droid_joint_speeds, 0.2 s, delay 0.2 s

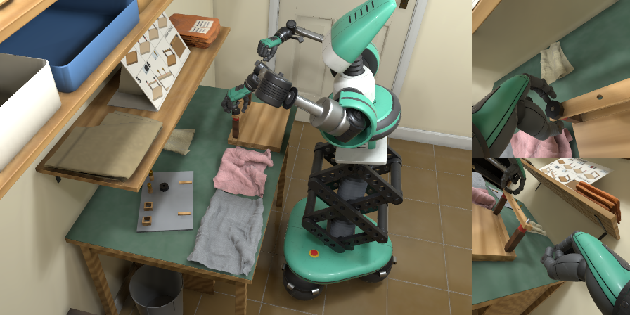R joints -5 66 27 91 128 -69 -70, 477 -417 163, 31 41 -86, 53 68 51, 0, tips 35 65 102, 20 42 64, 5 40 64, -10 38 59, -22 37 55. L joints 133 18 -119 111 76 -71 107, 502 3 175, 1 0 -100, -98 -21 -1, 43, tips 15 -17 124, 24 -76 126, 7 -75 125, -10 -40 66, -21 -39 59. Torso joints 197. Base. Camera 133 1469 1286, 18 -72 -67, -97 -25 0

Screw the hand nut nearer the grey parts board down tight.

[0.00, 0.00, 0.00, 0.00, 0.00, 0.00, 0.00, 1.00, 0.000, 0.000, 0.000, 0.000, 0.000, 0.000, 0.000, 0.000, 0.000, 0.000, 0.000, 0.000, 0.000, 0.000, 0.000, 0.00, 0.00, 0.00, 0.00, 0.00, 0.00, 0.00, 0.68, 0.000, -0.011, 0.000, -0.001, 0.012, 0.000, -0.001, 0.012, 0.000, 0.000, 0.000, 0.000, 0.000, 0.000, 0.000, 0.000, 0.000, 0.000, 0.00]
